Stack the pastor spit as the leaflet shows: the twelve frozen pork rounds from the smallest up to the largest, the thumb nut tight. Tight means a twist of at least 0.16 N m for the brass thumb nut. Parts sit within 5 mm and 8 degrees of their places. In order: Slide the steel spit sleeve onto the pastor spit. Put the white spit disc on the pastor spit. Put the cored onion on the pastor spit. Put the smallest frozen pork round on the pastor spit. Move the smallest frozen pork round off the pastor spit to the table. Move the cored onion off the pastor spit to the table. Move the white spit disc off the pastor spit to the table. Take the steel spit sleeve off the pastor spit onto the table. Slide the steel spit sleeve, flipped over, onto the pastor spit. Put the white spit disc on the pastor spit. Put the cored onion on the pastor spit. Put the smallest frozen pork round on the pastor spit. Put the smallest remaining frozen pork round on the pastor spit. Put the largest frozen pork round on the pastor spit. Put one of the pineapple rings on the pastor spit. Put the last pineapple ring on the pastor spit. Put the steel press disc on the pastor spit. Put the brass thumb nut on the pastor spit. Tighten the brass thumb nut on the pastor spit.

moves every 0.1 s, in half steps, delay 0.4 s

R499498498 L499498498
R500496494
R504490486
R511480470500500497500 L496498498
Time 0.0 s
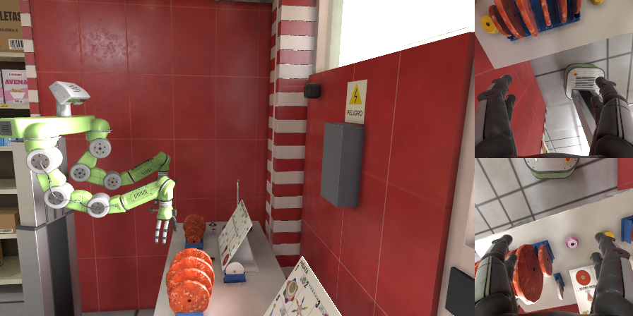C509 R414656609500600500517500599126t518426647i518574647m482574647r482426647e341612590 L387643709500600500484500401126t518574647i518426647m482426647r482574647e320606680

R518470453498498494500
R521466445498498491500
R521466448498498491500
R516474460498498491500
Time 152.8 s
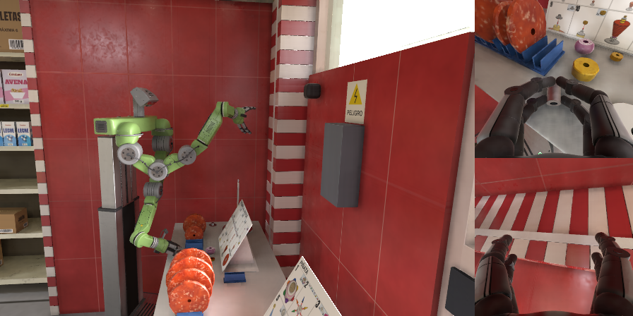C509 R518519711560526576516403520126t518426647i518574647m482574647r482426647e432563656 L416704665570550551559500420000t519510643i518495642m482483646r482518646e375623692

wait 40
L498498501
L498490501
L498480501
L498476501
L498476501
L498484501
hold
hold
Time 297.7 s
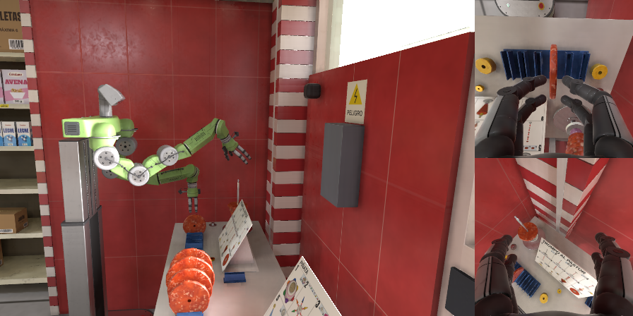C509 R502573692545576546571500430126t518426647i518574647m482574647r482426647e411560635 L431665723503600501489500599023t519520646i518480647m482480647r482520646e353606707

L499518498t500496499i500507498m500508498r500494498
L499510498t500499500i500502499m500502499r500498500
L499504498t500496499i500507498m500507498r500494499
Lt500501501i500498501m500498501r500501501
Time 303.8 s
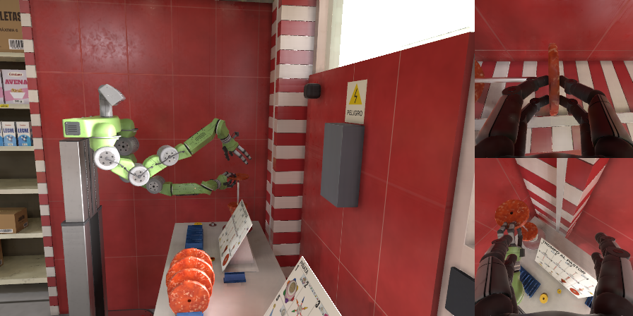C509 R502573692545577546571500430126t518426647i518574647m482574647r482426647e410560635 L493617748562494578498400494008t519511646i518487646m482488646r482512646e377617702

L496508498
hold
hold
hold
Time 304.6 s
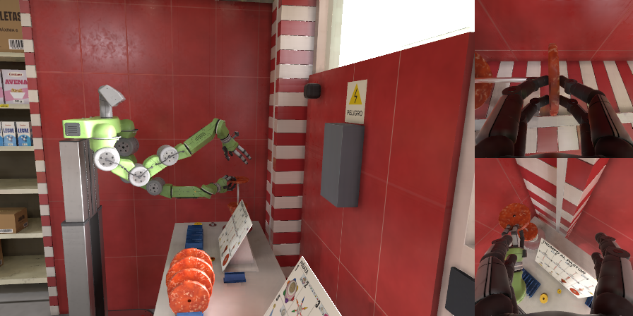C509 R502573692545576546571500430126t518426647i518574647m482574647r482426647e410560635 L493622748562494578498400494008t519511646i518487646m482488646r482512646e377619702

L496530498498500501500t500492497i500514495m500513495r500487495
L496540498497500503500t500501500i500500501m500500501r500500501
L495556497491500508500i500499500m500499500r500501500
L495570494483500514500t500500499i500498500m500498500r500500499
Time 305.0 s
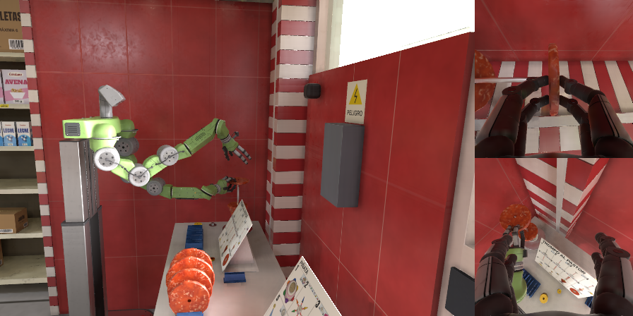C509 R502573692545577546571500430126t518426647i518574647m482574647r482426647e410560635 L493624748562494578498400494008t519511646i518487646m482488646r482512646e377620702

L493578492479500518500t500500499i500498499m500499499r500501498
L493578492476500518500r500501499
L492568494480500514500t500504500i500496500m500497499r500504500
L493554495489500509500m500496500r500504501
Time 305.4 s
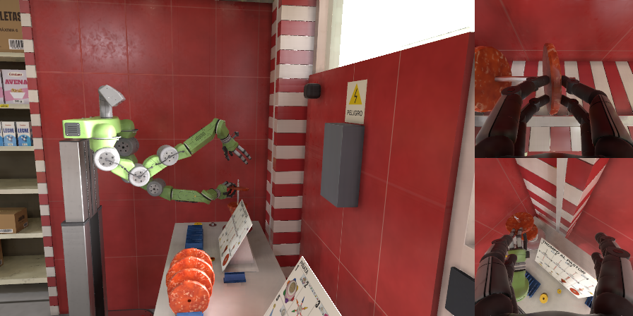C509 R502573692545576546571500430126t518426647i518574647m482574647r482426647e410560635 L493636747562501578503400500013t519514647i518485647m482486647r482515647e377621702

L495538497495502504500t500504501m500496500
L496524495t500502500m500497500
L491514492r500501500
L490504488r500501500
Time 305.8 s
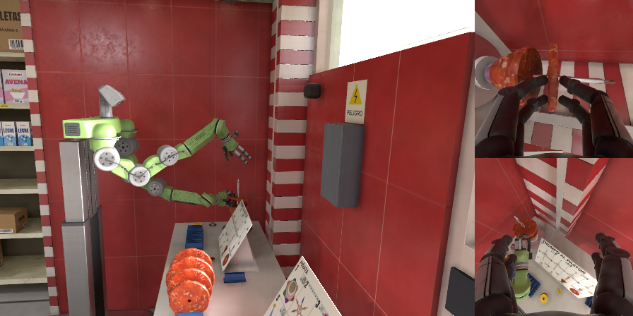C509 R502573692545576546571500430126t518426647i518574647m482574647r482426647e410560635 L492651746561518577513402513016t519516646i518483646m482483646r482516646e378621701

L490506488m500501500
L490508488m500502500
L490510488
L488508486i500502500m500502500
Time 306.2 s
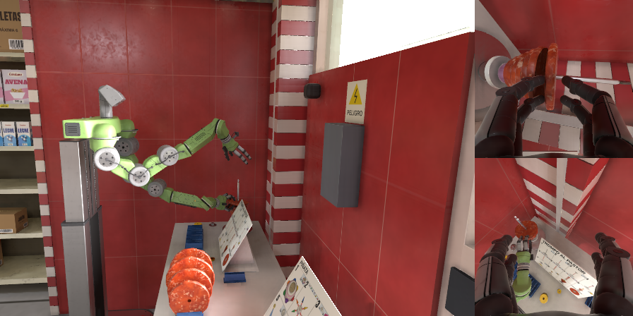C509 R502573692545577546571500430126t518426647i518574647m482574647r482426647e410560635 L491658745561521576515402515025t519519646i518479647m482478647r482519646e379622701

L482502479m500502500
L474494470m500502500
L474486470
L479482476
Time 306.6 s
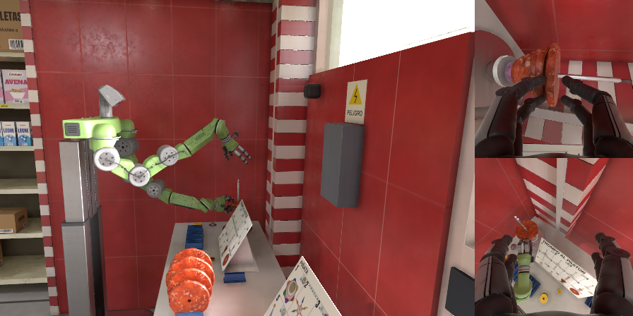C509 R502573692545576546571500430126t518426647i518574647m482574647r482426647e410560635 L489660743561521576515402515025t519519646i518479647m482478647r482519647e377623700

L488486486
hold
hold
hold
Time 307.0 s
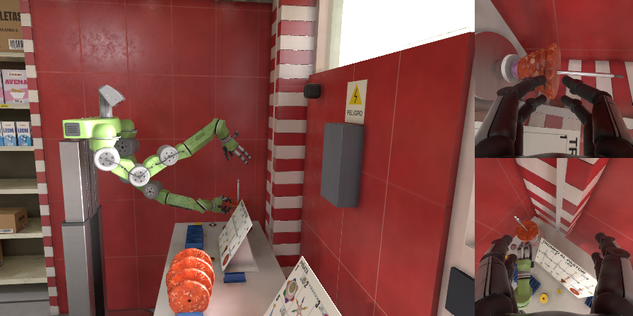C509 R502573692545576546571500430126t518426647i518574647m482574647r482426647e410560635 L485659737562521576515402515023t519519646i518480647m482480647r482519647e373624699

L497498500
hold
hold
hold
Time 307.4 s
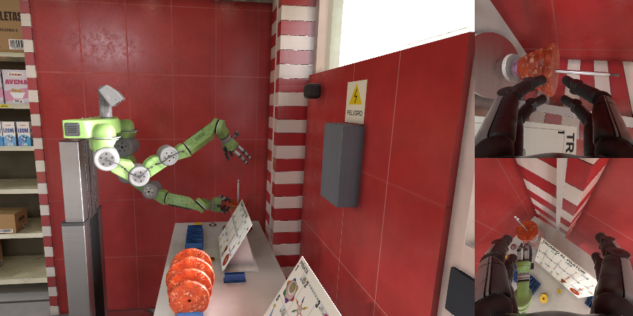C509 R502573692545577546571500430126t518426647i518574647m482574647r482426647e410560635 L484658736561521576515402515023t519519646i518480647m482480647r482519647e371624698

L497498500
hold
hold
hold
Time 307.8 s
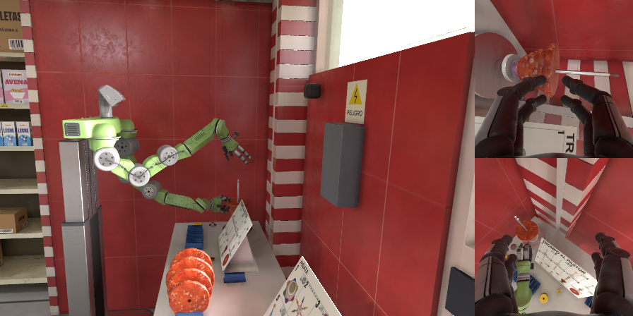C509 R502573692545576546571500430126t518426647i518574647m482574647r482426647e410560635 L484658736561521576515402515023t519519646i518480647m482480647r482520647e371624698

R501506486500502500500 Le510484499
R505516469498502501500t500503500i500497500m500497500r500503500e511518488 Le510482499
R510530444498502501500t500508500i500492500m500492500r500508500e513534475 Le507488499
R512546421498502504500t500512500i500488500m500488500r500512500e507538462
R506550405498504504500t500510500i500489500m500489500r500511500e501540455 Le503500500
R499550401498504504500t500508500i500489500m500489500r500511500
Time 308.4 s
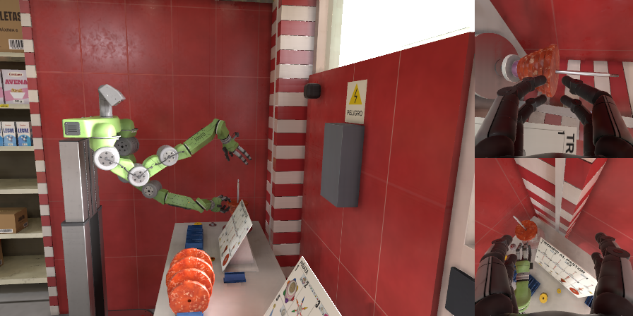C509 R503574691545577545571500429126t518426647i518574647m482574647r482426647e410560635 L484657736561521576515402515023t519519646i518480647m482480647r482520647e371623698

R492550399498502504500t500506500i500489500m500489500r500511500
R488550400498502504500t500505500i500489500m500489500r500511500
R482550399498504504500t500506500i500489500m500489500r500511500
R479548402500504503500t500507500i500489500m500489500r500511500
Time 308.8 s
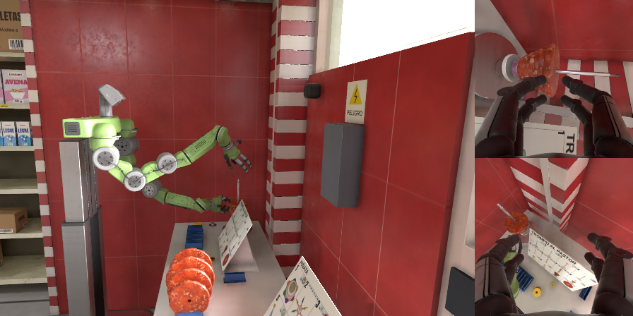C509 R505583676545578544569501428107t518438647i518561647m482561647r482439647e411569627 L484658736561521576515402515023t519519646i518480647m482480647r482520647e372622698

R476548402501504504500t500508500i500489500m500489500r500511500
R474546402501504504500t500509500i500489500m500489500r500511500
R469546400501504504500t500509500i500488500m500488500r500512500
R466544402500504503500t500509500i500488500m500488500r500512500
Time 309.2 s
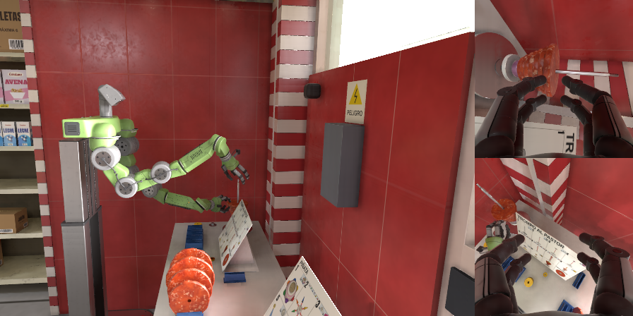C509 R502595652544580542567502426083t518447647i518547647m482547647r482453647e407578616 L484658736561521576515402515023t519519646i518480647m482480647r482520647e372622698

R465544404501504504500t500510500i500487500m500487500r500513500
R460544405503504503500t500512499i500489499m500489499r500511499
R458544405503504503500t500512499i500494499m500494499r500506499
R456544406501504502500t500512500i500496500m500496500r500504500
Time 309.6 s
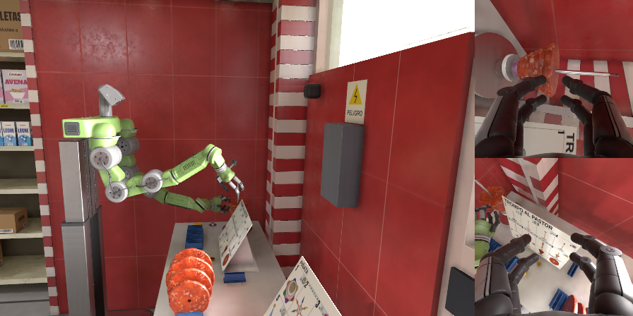C509 R497605631543580541565504424059t518458647i518533647m482533647r482467647e400586606 L484658736561521576515402515023t519519646i518480647m482480647r482520647e372622698

R455542407501504502500t500503499i500493498m500493498r500507498
R452542407503506500500t500512496i500478492m500478492r500522492
R449542410504506502500t500504500i500501500m500501500r500499500
R447540411504506502500t500508499i500493498m500493498r500507498
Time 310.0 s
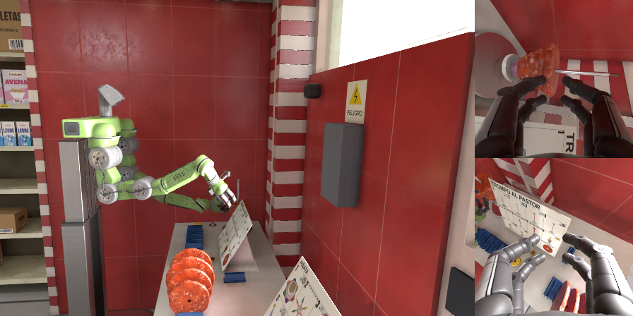C509 R489615610543580541562507422033t518473646i518521646m482521646r482478646e392593598 L484658736561521576515402515023t519519646i518480647m482480647r482520647e372622698

R446540412504506499500t500498502i500511504m500511504r500489504
R441542413504506499500
R440542415504506499500
R438540416505506496500
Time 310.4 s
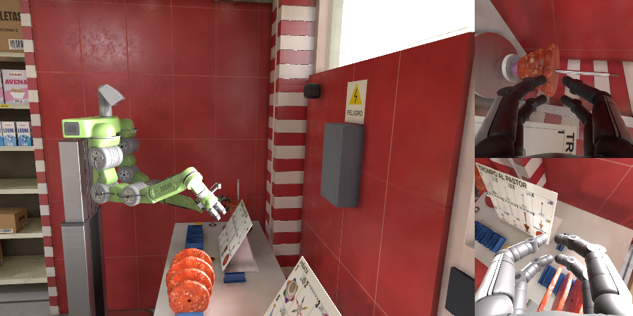C509 R479624590545579542559509420014t518482645i518512644m482512644r482488644e383598592 L484658736561521576515402515023t519519646i518480647m482480647r482520647e372622698

R435540418505508496500
R434540420505510496500
R431542422505510496500
R429544424506510495500
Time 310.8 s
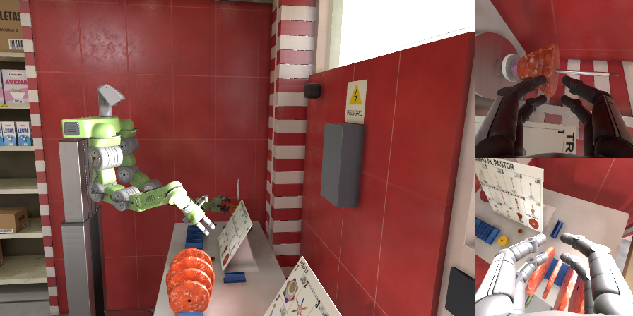C509 R467633571548577543556511418022t518481646i518519646m482519646r482481646e375603587 L484658736561521576515402515023t519519646i518480647m482480647r482520647e372622698

R428544425505510493500
R428544428505512490500
R424546430504516489500
R423550435505518488500
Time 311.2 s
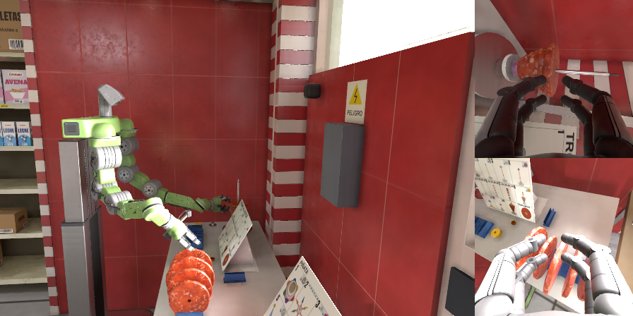C509 R452642553554573542550512414023t518480646i518519647m482519647r482481647e367607583 L484658736561521576515402515023t519519646i518480647m482480647r482520647e372622698

R425554440503520485500
R431560444503522482500
R445564457500524482500
R464562470498524483500
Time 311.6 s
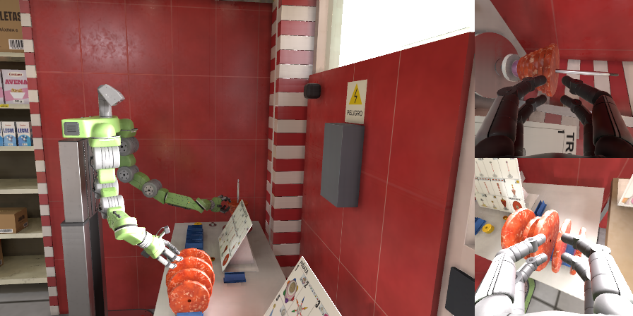C509 R437652538563567539542513410023t518480646i518519647m482519647r482481647e360611580 L484658736561521576515402515023t519519646i518480647m482480647r482520647e372622698

R481546487498518489500
R495528497498512491500
R498512501
hold
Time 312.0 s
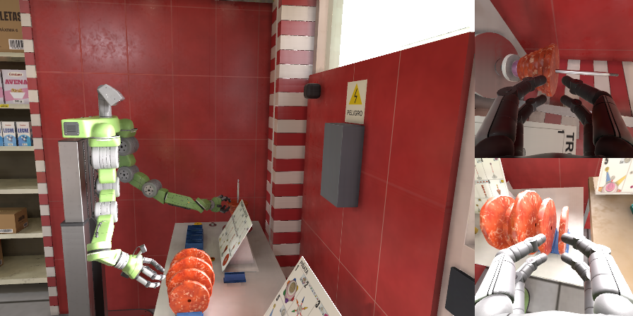C509 R425665526577556529529510405023t518480646i518519647m482519647r482481647e354617580 L484658736561521576515402515023t519519646i518480647m482480647r482520647e372622698

hold
R498498501
hold
hold
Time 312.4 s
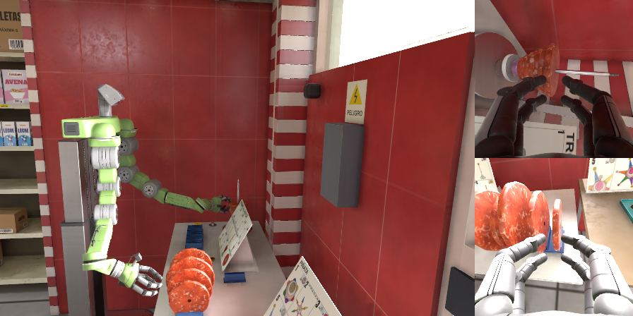C509 R423671525582552523523508403023t518480646i518519647m482519647r482481647e352621583 L484658736561521576515402515023t519519646i518480647m482480647r482520647e372622698

R500498503
R500496506
R500496506
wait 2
R508504503
R521512506
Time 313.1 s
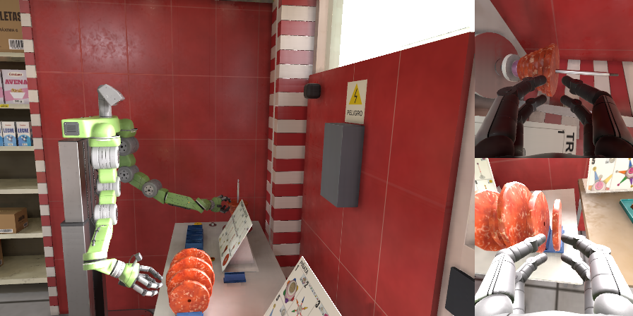C509 R424670525582553523523508403023t518480646i518519647m482519647r482481647e352621583 L484658736561521576515402515023t519519646i518480647m482480647r482520647e372622698

R533522511
R543528513
R540524510
R531518508
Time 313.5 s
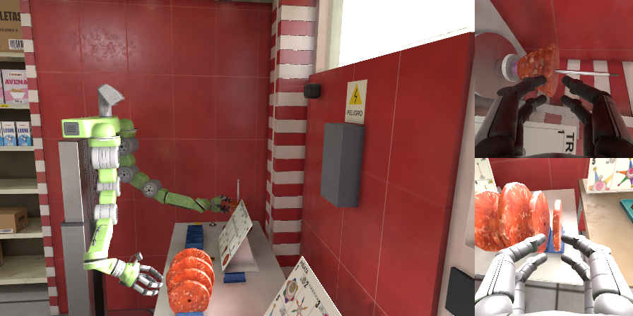C509 R425671526582553523523508403023t518480646i518519647m482519647r482481647e352621583 L484658736561521576515402515023t519519646i518480647m482480647r482520647e372622698

R522514505
R520512504t500502500i500498500m500498500r500502500
R514508504t500504499i500494498m500494498r500506498
R507504502t500501500i500499500m500499500r500501500
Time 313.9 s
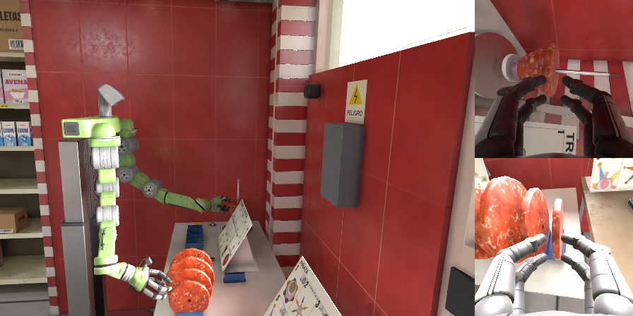C509 R433676527582553524523508403023t518480646i518519647m482519647r482481647e355623582 L484658736561521576515402515023t519519646i518480647m482480647r482520647e372622698

Rt500504499i500494498m500494498r500506498
R500498503t500499501i500502501m500502501r500498501
Rm500502501r500498501
hold
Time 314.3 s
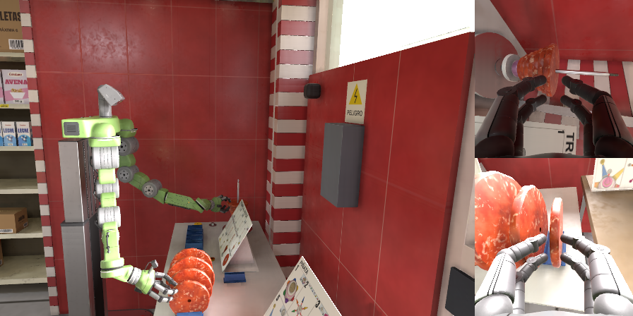C509 R438679528582553523523508403019t518482646i518517646m482517646r482483646e356624581 L484658736561521576515402515023t519519646i518480647m482480647r482520647e372622698

hold
R500500500t500503500i500498500m500497500r500502500
R501500502t500505500i500495500m500495500r500505500
Rt500505500m500495500
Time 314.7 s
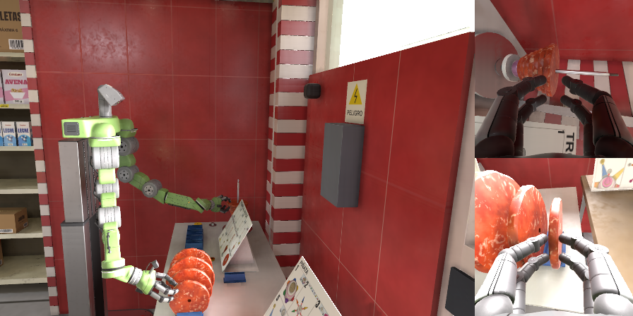C509 R438680528582553523523508403018t518483646i518517646m482517646r482483646e357624581 L484658736561521576515402515023t519519646i518480647m482480647r482520647e372622698

Rt500505500i500495500m500498500r500505500
Rt500507497i500491496m500491496r500509496
Rt500519490i500473486m500473486r500526486
Rt500529482i500459472m500459472r500540473
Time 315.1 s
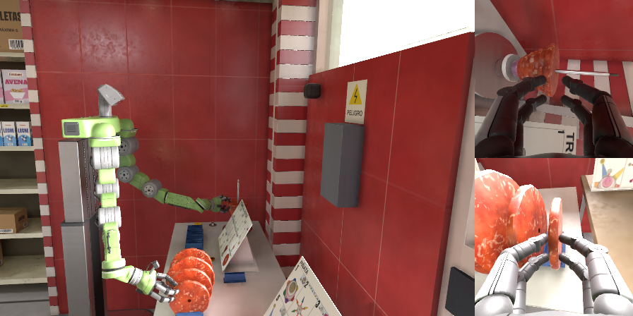C509 R439680528582553523523508403015t518485647i518516647m482515647r482484647e357624581 L484658736561521576515402515023t519519646i518480647m482480647r482520647e372622698

R497496500t500532479i500456468m500456468r500542469 L497496503
R493488501t500531480i500457469 L494486505502498499500
R486476502m500457469r500541470 L489472509503496497500
R477454501499498498500r500541471 L487448525510494494500
R474434501497496497500 L484430543516490491500
R494422505495494494500 L484428548518490490500
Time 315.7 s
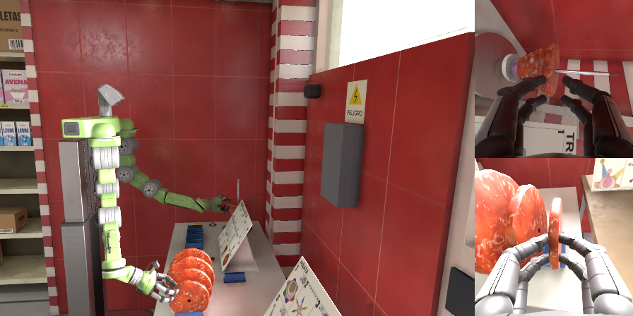C509 R439680528582553523523507403008t518489646i518513646m482513646r482488645e357624581 L484657736561521576515402515023t519519646i518480647m482480647r482520647e372622698

R519418510492490491500 L485440547516490491500
R536412514488486489500 L489458533512492492500
R544408518485484486500 L493474519507494496500
R548408522484484485500 L497488508
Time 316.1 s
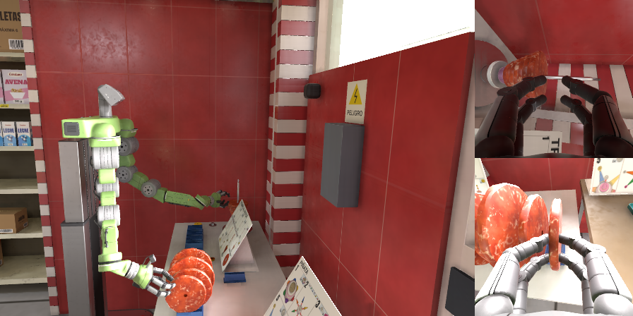C509 R435672528582553523523506403008t518489646i518513646m482513645r482489645e355622583 L482647741558513580511401509023t519519646i518480647m482480647r482520647e370622699

R551410525484484485500 L497494503
R556418531482482482500
R562430539480480480500
R565450545480480477500
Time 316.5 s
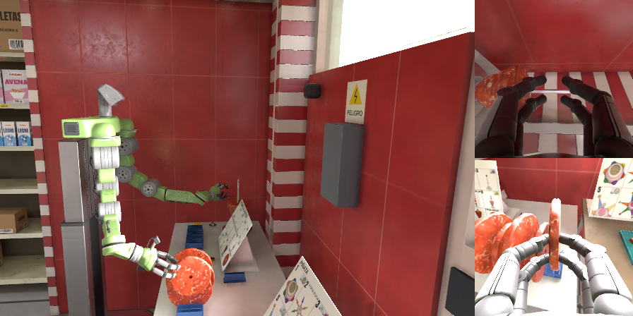C509 R442654531583550526532496405008t518489646i518513646m482513645r482489645e356618584 L480638748554504584506400500023t519519646i518480647m482480647r482520647e370621701

R567470548480480477500
R566496552480480477500
R562516554480480477500
R551526551483484477500
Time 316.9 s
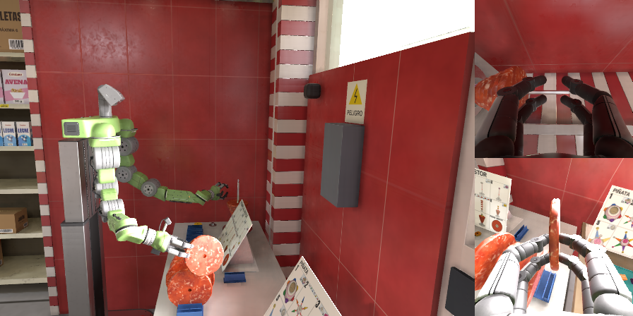C509 R453639536584545529541482411008t518489646i518513646m482513645r482489645e360616583 L479637748554503584506400500023t519519646i518480647m482480647r482520647e370621701

R541524544486486480500
R526512533491490487500
R514502520495496491500
R503496510t500529481i500456467r500540472
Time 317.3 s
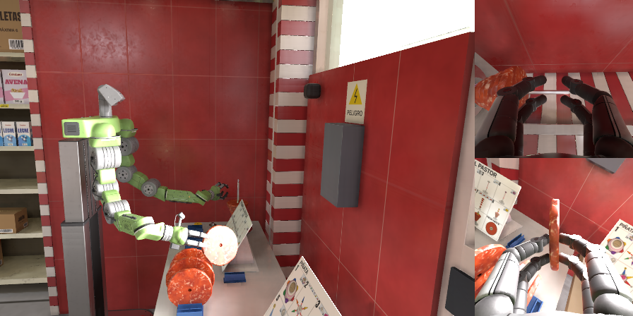C509 R469636548585536537551460424008t518489645i518513646m482513645r482489645e365617583 L480637748554503584506400500023t519519646i518480647m482480647r482520647e370621701

hold
R496496501500500497500
hold
hold
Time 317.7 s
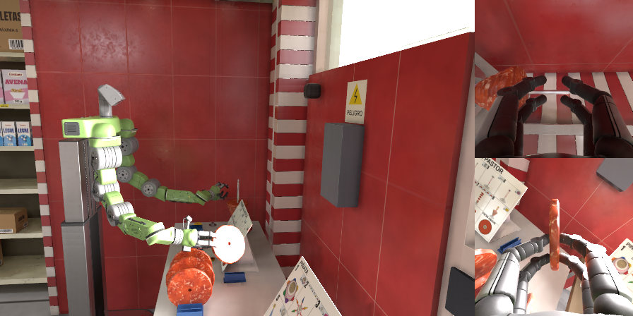C509 R477639555586531541552449431008t518489645i518513646m482513645r482489645e368620583 L480637748554503584506400500023t519519646i518480647m482480647r482520647e370621701

hold
hold
L497500505
hold
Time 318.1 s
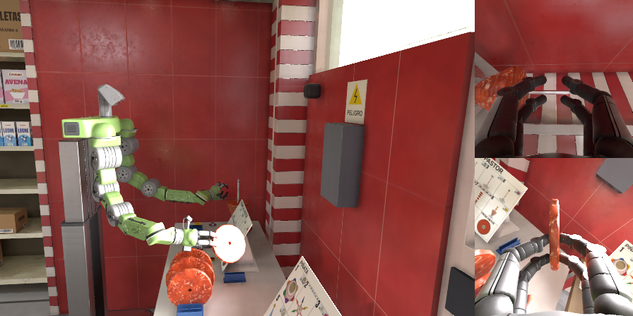C509 R477639555586530541551449431008t518489645i518513646m482513645r482489645e368620584 L479637748554503584506400500023t519519646i518480647m482480647r482520647e370621701

L498500504
hold
hold
hold
B501504500
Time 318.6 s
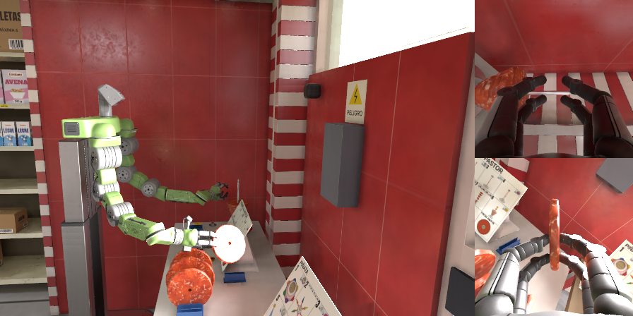C509 R477639555586530541551449431008t518489645i518513646m482513645r482489645e368620584 L480637748554503584506400500023t519519646i518480647m482480647r482520647e370621701

B505514500
Rt500529482r500540473 B510529500
B515542500
B518550501
B520553501
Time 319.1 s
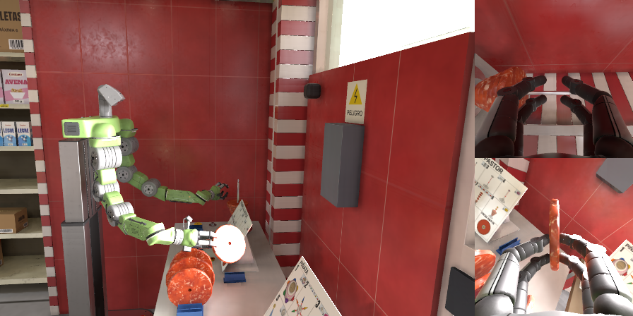C509 R477639556586530541551449431008t518489645i518513646m482513645r482489645e368620584 L480637749554503584506400500023t519519646i518480647m482480647r482520647e370621702

B518551501
B515542500
B510528500
B505513500
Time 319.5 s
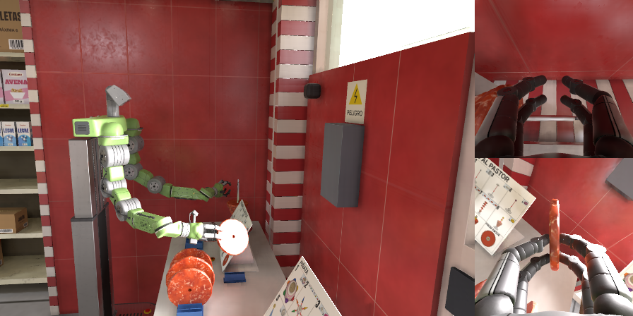C509 R482639576586530541551449431008t518489645i518513646m482513645r482489645e371620601 L484638769554503584506400500023t519519646i518480647m482480647r482520647e374621718

hold
L497492490502500499500
hold
L498502507
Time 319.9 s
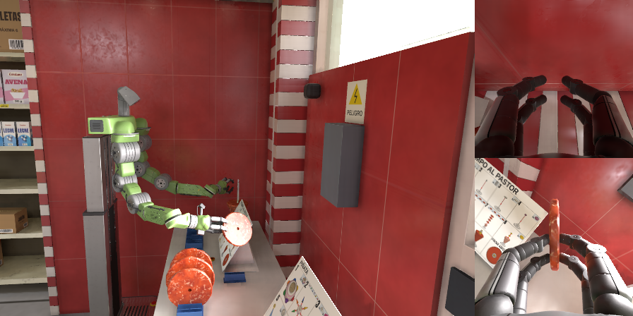C509 R486638594586531541551448432008t518489645i518513646m482513645r482489645e376620619 L488638787554504584506400501023t519519646i518480647m482480647r482520647e378621737

hold
R498494510
Ri500455466r500539474
hold
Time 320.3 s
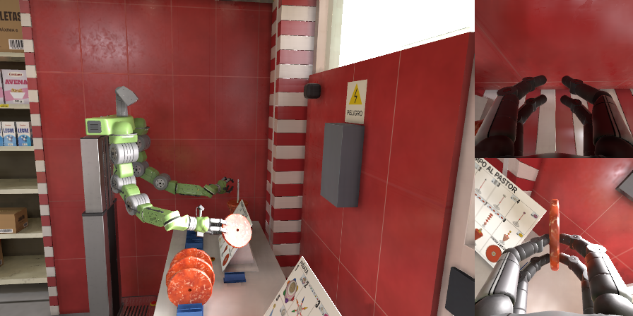C509 R485639590586530541551449431008t518489645i518513646m482513645r482489645e376620620 L488637784554502584505400499023t519519646i518480647m482480647r482520647e378621737

hold
R497484500 L500486497
R497468503 L505470496497498500500
R502440509497498497500 L509442489493498501500
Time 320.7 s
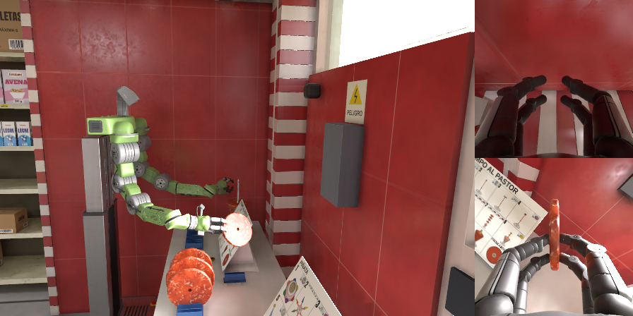C509 R486639592586531541551449431008t518489645i518513646m482513645r482489645e376620620 L488637786554503584506400500023t519519646i518480647m482480647r482520647e378622738

R507422518498494494500 L511418482489500502500
R522422541494488490500 L511402472487502503500
R538436565490484485500 L510398465488504505500
R545448580487482482500 L509398461488508505500
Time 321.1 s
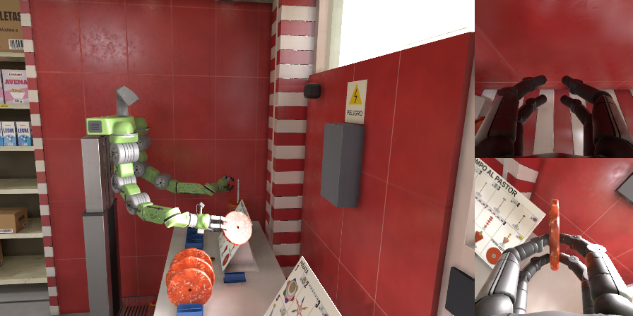C509 R485635592586530541551449431008t518489645i518513646m482513645r482489645e376619620 L489633784553504585506400501023t519519646i518480647m482480647r482520647e379621737

R544458588486480480500 L507398459487512506500
R541464594487480479500 L503400458487516506500
R538468597489480481500 L498400454488518505500
R534472598489480481500 L494402450491522505500
